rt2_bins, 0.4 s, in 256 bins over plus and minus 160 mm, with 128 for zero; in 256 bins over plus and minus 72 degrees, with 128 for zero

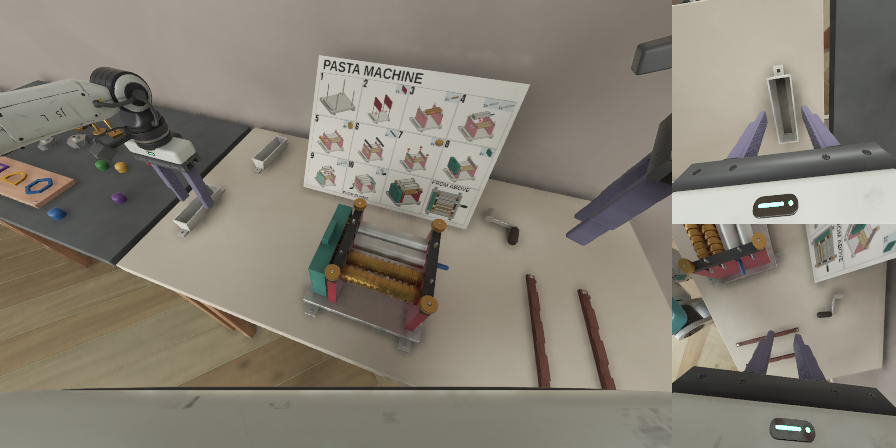R 350 -359 218, 0 0 -100, 73 -69 0, 37. L 557 354 50, -1 0 -100, 32 95 0, 64. Base. Head 0 53. Camera 144 0 494, 60 0 -80, 0 -100 0

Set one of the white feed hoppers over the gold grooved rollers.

0 128 128 128 128 128 128 181 128 129 115 128 128 128 127 128 128 128 128 128
